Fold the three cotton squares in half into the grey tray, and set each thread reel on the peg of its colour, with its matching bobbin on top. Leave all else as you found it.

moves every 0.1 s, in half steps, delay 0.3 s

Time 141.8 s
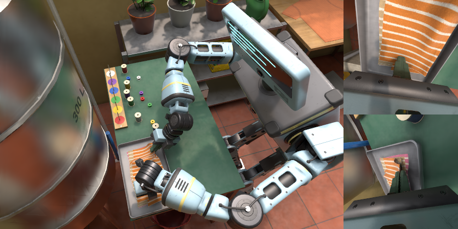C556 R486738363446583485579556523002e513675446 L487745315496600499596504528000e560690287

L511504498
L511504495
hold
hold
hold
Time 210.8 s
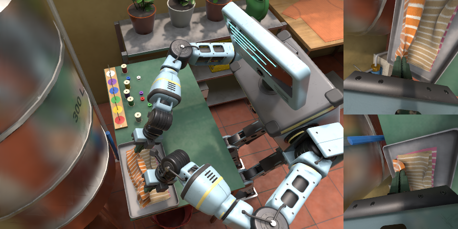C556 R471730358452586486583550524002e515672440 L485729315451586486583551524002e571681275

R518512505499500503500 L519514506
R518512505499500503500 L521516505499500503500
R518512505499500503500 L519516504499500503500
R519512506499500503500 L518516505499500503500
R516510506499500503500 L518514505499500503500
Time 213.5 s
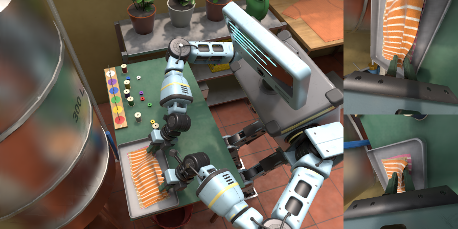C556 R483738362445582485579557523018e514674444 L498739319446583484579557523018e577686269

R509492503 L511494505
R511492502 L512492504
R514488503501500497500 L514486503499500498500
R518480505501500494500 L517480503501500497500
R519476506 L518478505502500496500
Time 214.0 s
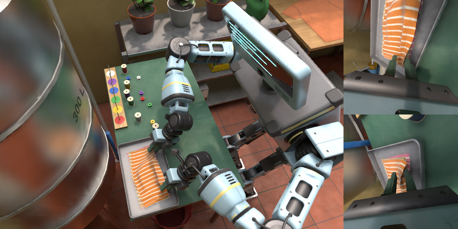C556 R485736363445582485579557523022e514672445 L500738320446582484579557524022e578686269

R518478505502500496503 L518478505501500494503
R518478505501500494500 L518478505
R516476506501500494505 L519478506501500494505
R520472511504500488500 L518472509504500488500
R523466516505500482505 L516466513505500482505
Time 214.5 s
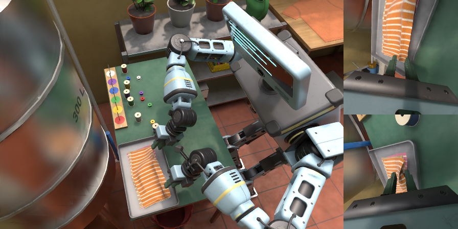C556 R490731364448584486581554524025e514669447 L505732321448584485581554524025e579682268

R521464520505500479500 L516464516505500479500
R521464517507500478505e501494509 L517462518507502478506e487470513
R521464517507500478500e506480508 L517462518507502478500e487470513
R521466517506500481500 L516466516505500479500
R512476511504500488500 L510478510
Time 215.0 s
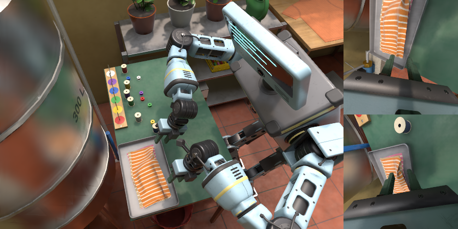C556 R496722368461591489588541525040e515665450 L510724324460591489587541526040e577676270

hold
hold
hold
hold
hold
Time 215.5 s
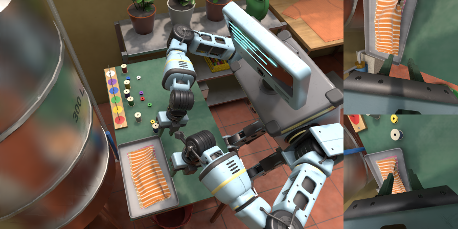C556 R500716371472596492592529527040e516662451 L512718327471595492592530527040e576673272

R502502499500496500500 L507500495501498497500
R503502498502488499500 L514498493502496496500
R508500497505482497500 L522496490502494496500
R509500496505478497500 L529494490501494494500
R512500497505472497500 L534494486503494493500
R512500497507468495503 L538492484503492493500
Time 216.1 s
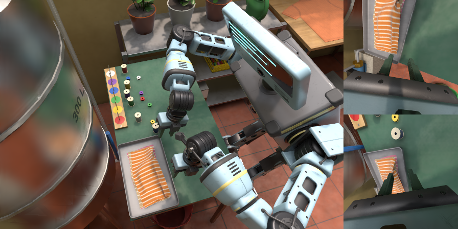C556 R500717370474596491590528534040e516663451 L515717326473596492591528530040e577673271

R512502497507468495500 L540492484503490493500
R512502497507468495500 L540492484503490493500
R512500497507468495500 L539494483503492493500
R512500497507468495500 L540494484504492492500
R512502497508468494500 L540492484504490492500
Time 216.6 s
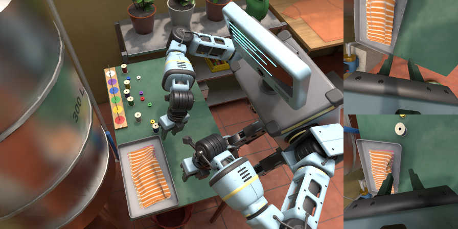C556 R504717369480597490577522560043e515664451 L526715322480598493590522537040e583673266

R512502497507468493500 L540492484502490492500
R512500497505468494500 L539494483502492492500
R512500497507468495500 L539494483504492492500
R512500497507468495500 L539492486504492492500
R512502497507468495500 L540492484503490493500
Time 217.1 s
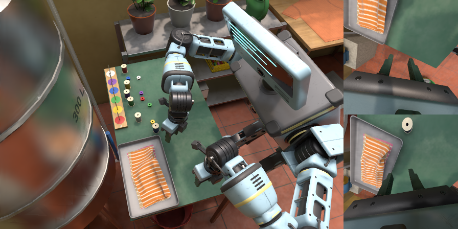C556 R507717368488599491555514582043e515666449 L537713317487599494588514545040e591673262

R513502498507468495500 L540492484503490493500
R513500498507468495503 L540492484503492493500
R511500498507468495500 L538492484503492491500
R511500498507468495500 L538494484503492491500
R511500498505472494500 L534494486503492493500
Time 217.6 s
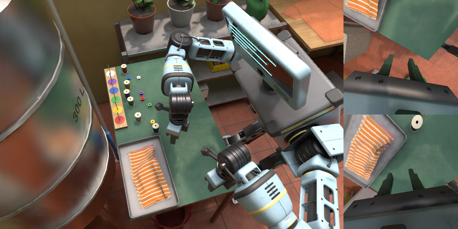C556 R511717368494600495527506596046e515668446 L548711313493600497584507553040e599674258

R511500498505476497500 L531494488502492496500
R507500500505480497500 L525496490502494496500
R504500499503486498500 L517498493502496496500
R502502499502492499500 L508498497501498497500
hold
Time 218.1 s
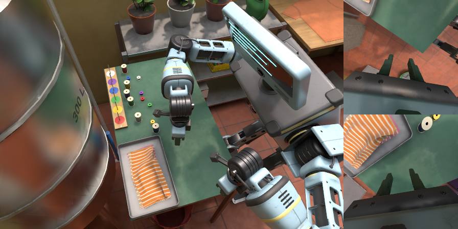C556 R513717367499600499502501600046e515669443 L557710310499600500581501559040e607675255

L500500500
hold
hold
L500500500 B502496500
B505490500
B509482500
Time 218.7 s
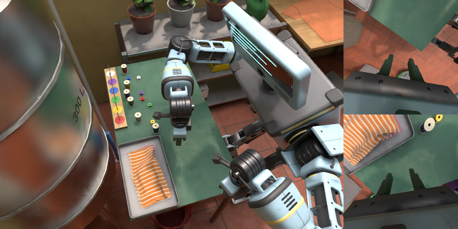C556 R513717367499600500499500600046e515669443 L558709309500600500580500560040e607675255

R498500504 B512476500
B514472500
B515469500
B515467500
B515468500
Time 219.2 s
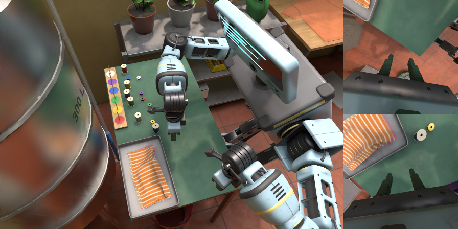C556 R506717375499600500499500600046e507669451 L550709318500600500580500560040e600675264

B514471500
B512475500
B510480500
B507487500
hold
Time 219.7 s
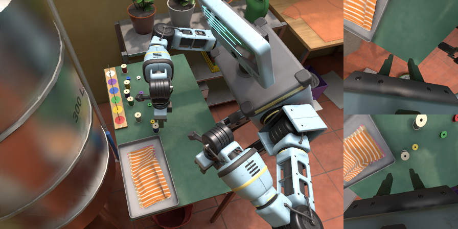C556 R494717390500600500499500600046e495669465 L538709332501600500580500560040e588675278

hold
hold
hold
hold
hold
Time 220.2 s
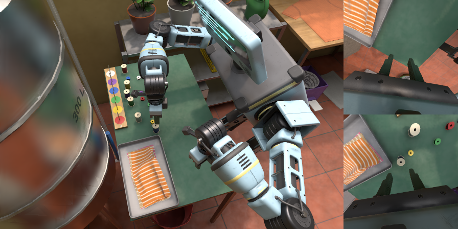C556 R492717392499600500499500600046e493669468 L536709334500600500580500560040e585675280

hold
R498514501 Le497510499
R492528503500500500497
R491540504
R491542504
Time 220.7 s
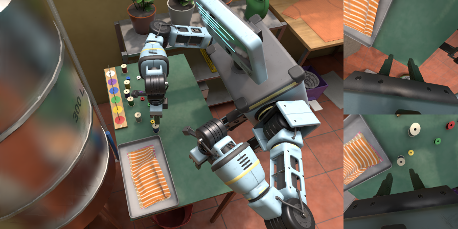C556 R491718392499600500499500600046e493670468 L536710334500600500580500560040e585675280

R494548502500498500500
R496550501
R498550501
R498548501
R500540500
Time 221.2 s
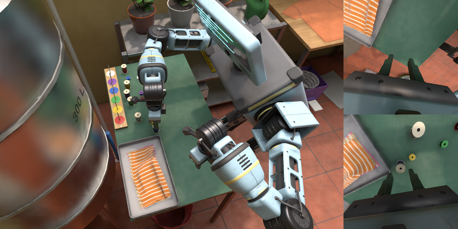C556 R489731393500600500498500600043e491677469 L536709334500600500580500560040e585676280

R500532500
R500518500
hold
R500500500
hold
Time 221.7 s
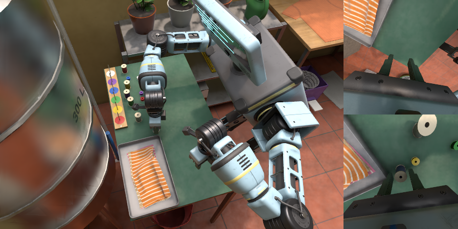C556 R489740393500600500498500600043e490682469 L536709334500600500580500560040e585676280

R500500500499500498497
hold
R500500500500500500497
hold
R500500500500500500497
hold
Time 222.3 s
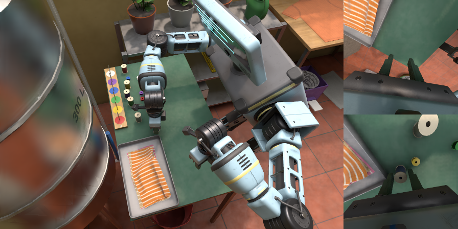C556 R489740393500600500498500600037e490683469 L536709334500600500580500560040e585676280

R500500500500500500497
hold
R500500500500500500497
hold
R500500500500500500497
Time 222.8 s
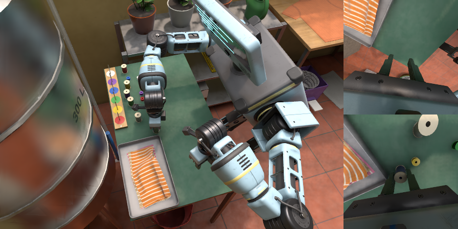C556 R489740393500600500498500600031e490683469 L536709334500600500580500560040e585676280

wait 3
R500484500500500500497
R500466500
R498454501
R496450505
R491450511
R482454520
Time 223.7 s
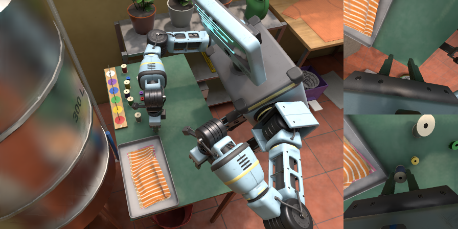C556 R489736393500600500498500600029e491680469 L536709334500600500580500560040e585676280

R469456533e502474530
R456460549e501476543
R447466561
R443474566
R440482565
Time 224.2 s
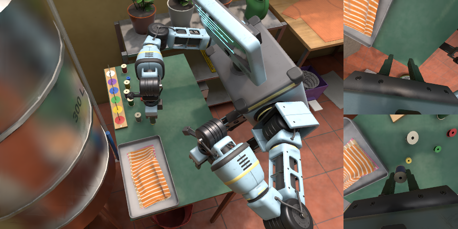C556 R484723399500600500498500600029e491673476 L536710334500600500580500560040e585676280

R441488562
R445494557
R447498553
R445498555
R445498555
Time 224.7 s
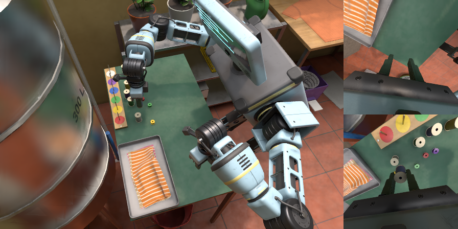C556 R468717416500600500498500600029e491673490 L536709334500600500580500560040e585676280

R444498556
R444500553
R442500554e504498517
R444500553e502498511
R445500555e500500507
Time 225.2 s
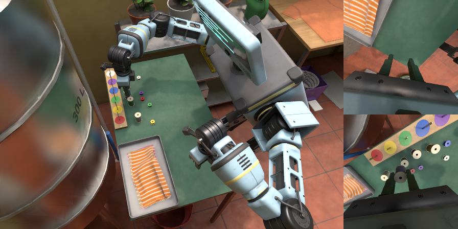C556 R453716432500600500498501600029e492674497 L536709334500600500580500560040e585676280

R448502555
R455504548
R462510540
R468508531
R477506523
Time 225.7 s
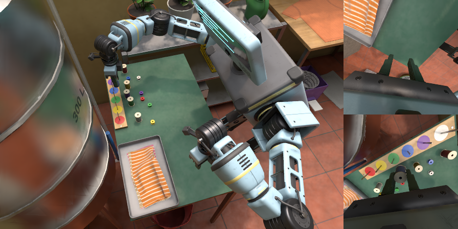C556 R438717446500600499498501600029e492675499 L536709335500600500580500560040e585676280

R489504512
hold
R500498500501500502500
hold
hold
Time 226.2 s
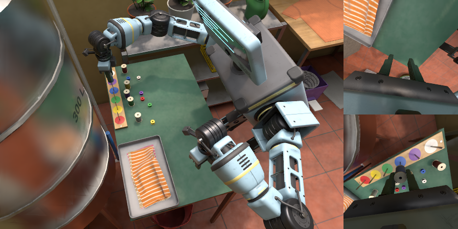C556 R432719453500600499498501600029e492676499 L536709334500600500580500560040e585676280

R501504497
R502506496502502499500
R501508497
R500510500500500500500
R501512502
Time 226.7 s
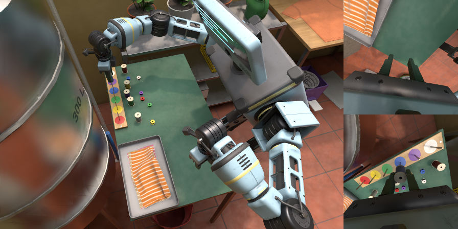C556 R432719453500600500498500600029e492676499 L536709334500600500580500560040e585676280

R500512500
R500510500
R500510500
R500512500
R500512500
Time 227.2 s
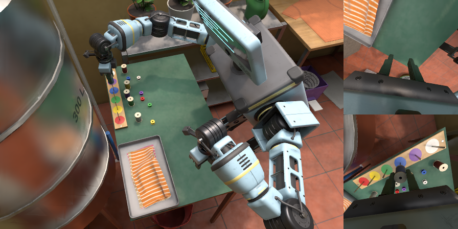C556 R432722452500600500498500600029e492677499 L536709335500600500580500560040e585676280

R500510500
R500510500
R500512500
R500512500
R500512500
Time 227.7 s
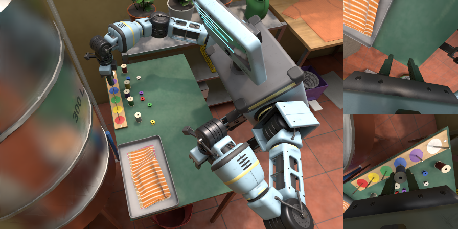C556 R432725452500600500498500600029e492679499 L536709334500600500580500560040e585676280

R500510500
R501510502
R501510502
R500512500
R499512498
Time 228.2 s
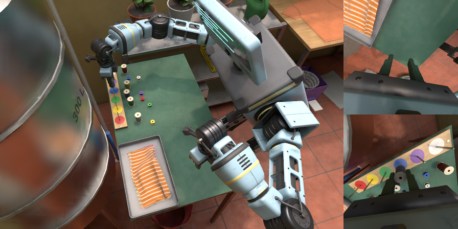C556 R432728452500600500498500600029e492680500 L536709334500600500580500560040e585676280

R500510500
R500510500
R500512500
R500512500
R500510500
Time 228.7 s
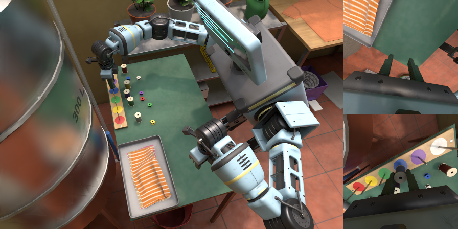C556 R432731452500600500498500600029e492682500 L536709334500600500580500560040e585676280

R500510500
R500512500
R500512500
R500510500
R500510500
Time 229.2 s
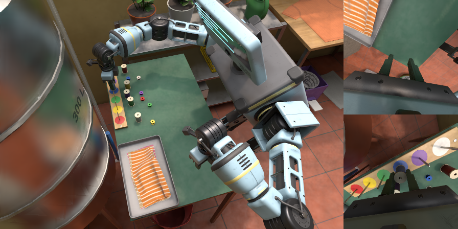C556 R432734452500600501498499600029e492683500 L536709334500600500580500560040e585676280

R500512500
R501510502
R501506502
hold
R500500500
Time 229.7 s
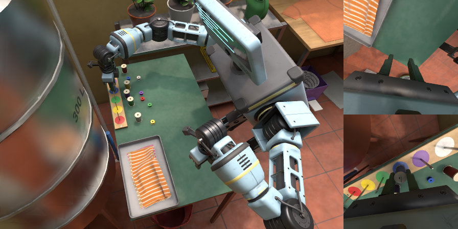C556 R432737452500600500498500600029e492684501 L536709334500600500580500560040e585676280

hold
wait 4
R500500500500500500513
hold
hold
hold
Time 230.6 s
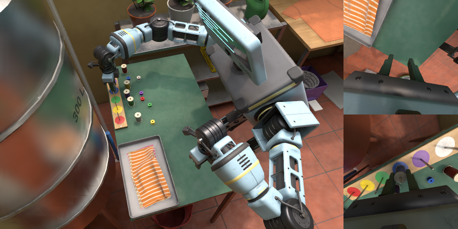C556 R432737452500600500499500600033e492684501 L536709334500600500580500560040e585676280

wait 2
R500498500
R500486500
R500472500
R500458500
R499450498
R499462498
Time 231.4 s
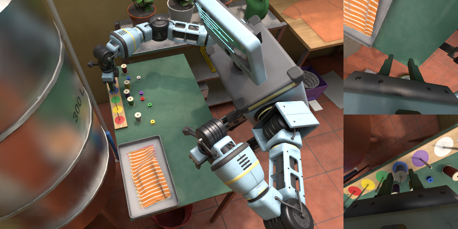C556 R432734453500600500499500600042e492683500 L536709334500600500580500560040e585676280

R500484500
hold
hold
R518500502
R536500507
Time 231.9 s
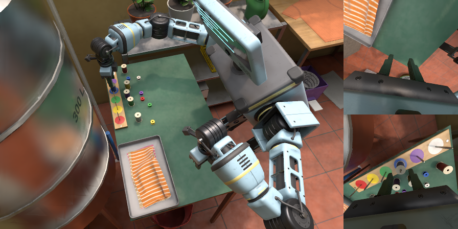C556 R432726452500600500498500600042e492680500 L536709334500600500580500560040e585676280

R548502518
R556508525499500498500
R555518528
R550528527
R532536519
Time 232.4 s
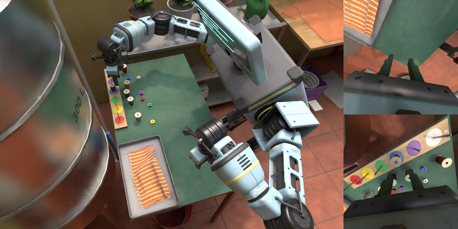C556 R442727456500600500498500600042e495681510 L536709334500600500580500560040e585676280

R514544510
R504548502
R500544500
R500526500
R500508500
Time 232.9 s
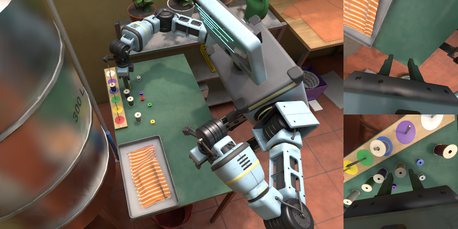C556 R450737460500600500498500600042e498685519 L536709334500600500580500560040e585676280

hold
hold
R499500498498500501497
hold
R500500500500500500497
hold
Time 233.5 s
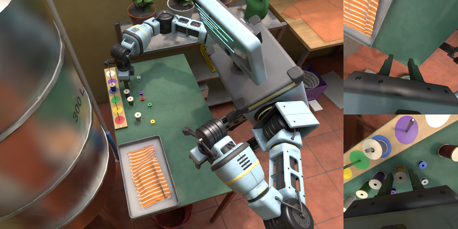C556 R449741460500600500498500600040e498687519 L536709334500600500580500560040e585676280

R500500500500500500497
hold
R500500500500500500497
hold
R500500500500500500497
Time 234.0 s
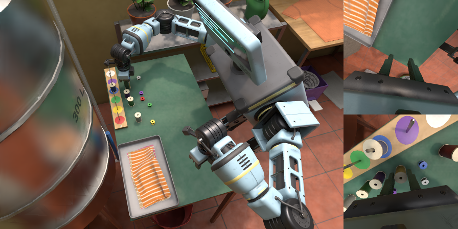C556 R449741460500600500499500600034e498687519 L536709334500600500580500560040e585676280

hold
R500500500500500500497
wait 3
R500482500e500486500
R500462500e502474499
R499446498e499476496
R497440495e496478491
R497442485e493478483
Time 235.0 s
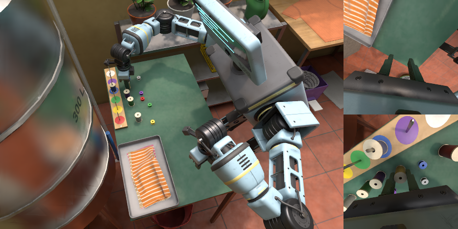C556 R449738460500600500499500600029e498684519 L536710334501600500580500560040e585675280

R493438468e488468469
R490446451e482474452
R487460439e480478439
R485478433
R484490431
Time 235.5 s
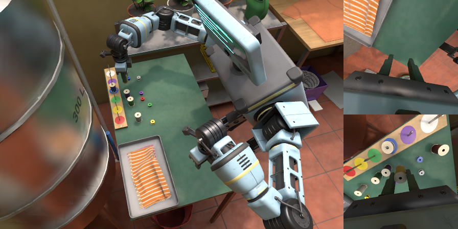C556 R448722455500600499498501600029e496677512 L536709335500600500580500560040e585676280

R486498430
R486500430500498500500
R486502430
R486504434
R488506447
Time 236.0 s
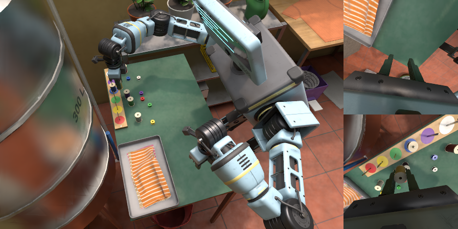C556 R444718436500600500498500600029e491675493 L536709335500600500580500560040e585676280

R492508464
R495506482
R498502494
hold
hold
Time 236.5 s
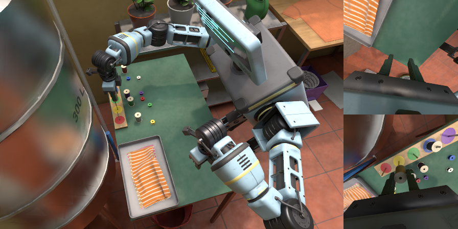C556 R441719422501600500497500600029e490676479 L536709334500600500580500560040e585676280

hold
R498502501501502502500
R497506502
R498508501
R500510500
R500510500
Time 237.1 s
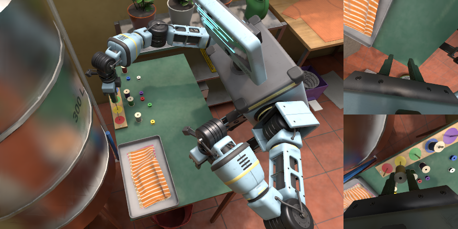C556 R441719422500600500498500600029e490676479 L536709334500600500580500560040e585676280

R500510500
R500510500
R501510502
R501510502
R500512500
